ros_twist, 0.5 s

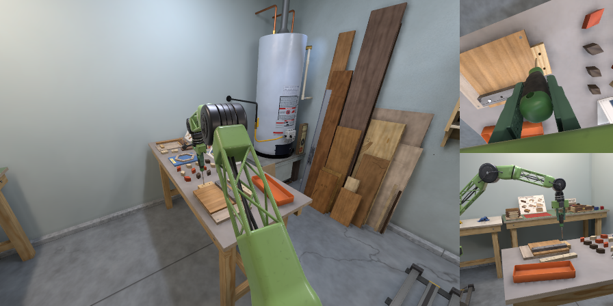R 1031 164 191, 4 -6 -100, 95 32 2, 33. Base. Camera 31 178 670, 91 -17 -38, -19 -98 0

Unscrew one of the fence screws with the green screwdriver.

twist: {linear: {x: -0.078, y: -0.089, z: 0.036}, angular: {x: 0.08, y: -0.05, z: -1.41}}
gripper: {position: 0.023}
cmd_vel: {linear: {x: 0.000, y: 0.000}, angular: {z: 0.000}}
